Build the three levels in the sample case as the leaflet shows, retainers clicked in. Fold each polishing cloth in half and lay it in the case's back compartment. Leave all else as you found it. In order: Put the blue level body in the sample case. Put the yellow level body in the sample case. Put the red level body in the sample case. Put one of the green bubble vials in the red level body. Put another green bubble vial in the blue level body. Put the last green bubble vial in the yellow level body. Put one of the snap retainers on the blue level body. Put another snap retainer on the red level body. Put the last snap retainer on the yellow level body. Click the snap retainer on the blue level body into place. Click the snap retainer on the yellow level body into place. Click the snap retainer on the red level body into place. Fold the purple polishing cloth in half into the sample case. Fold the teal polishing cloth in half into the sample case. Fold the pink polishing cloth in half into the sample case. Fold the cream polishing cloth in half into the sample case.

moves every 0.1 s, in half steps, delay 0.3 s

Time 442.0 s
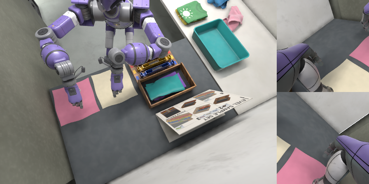C572 R418710304484598491535497406041t515508624i515585625m507543574r490540566e373681391 L467708321486599498484500599041t515492624i515414626m506457574r490460566e534681376

R409526498501494509500 L398530504502490501500
R420528498499496506500 L411536505500492500500e415506500
R435530498500498504500e480510517 L429540504
R450530500 L446536503
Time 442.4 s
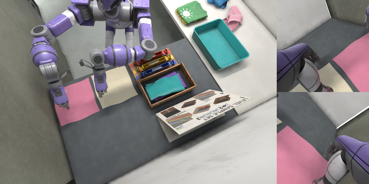C572 R399714303479597491539500408041t515508624i515585625m507543574r490540566e368683395 L447712322486599498475499597041t515492624i515414626m506457574r490460566e517681374

R470522500 L465530505
R480520500 L479522504
R492508499 L491510501e491494501
Le500492500
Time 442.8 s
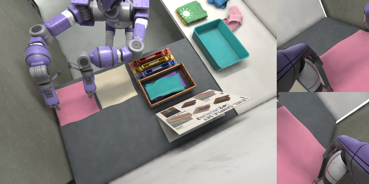C572 R384720303476597490541501409041t515508624i515585625m507543574r490540566e363686399 L431720323487599497472499596041t515492624i515414626m506457574r490460566e500684374

R500500500
hold
hold
hold
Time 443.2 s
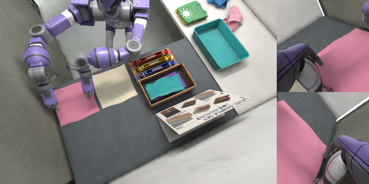C572 R383722303476597490541501409041t515508624i515585625m507543574r490540566e362687399 L429722323486599497472499596041t515492624i515414626m506457574r490460566e500683374

R502500501
hold
hold
hold
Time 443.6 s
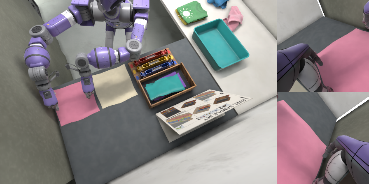C572 R383722303476597490541501409041t515508624i515585625m507543574r490540566e362687399 L429722323486599497472499596041t515492624i515414626m506457574r490460566e500683374

R500506500 L498506499
R500512500 L498512499
R498520499 L498518499
R496524498 L500522500
R496528498 L500528500
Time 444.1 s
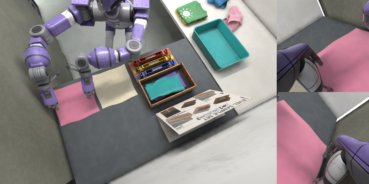C572 R383723303476597490541501409041t515508624i515585625m507543574r490540566e362688399 L429723323486599497472499596041t515492624i515414626m506457574r490460566e499684374

R496528498 L498530499
R498524499 L498526499
R498520499 L498518499
R500514500 L500512500
